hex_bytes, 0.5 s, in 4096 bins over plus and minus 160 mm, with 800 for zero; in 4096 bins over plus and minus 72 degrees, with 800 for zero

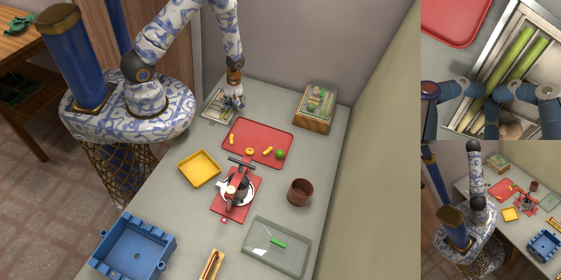R 96 865 887, 0 100 0, -90 0 44, 9, tips 0 -16 133, 8 6 131, -9 6 131. Base. Camera 882, 0 78 63, 100 0 0

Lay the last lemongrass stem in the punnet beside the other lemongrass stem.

800800800800800800DDF8007B48108628388197B883B80F800800800
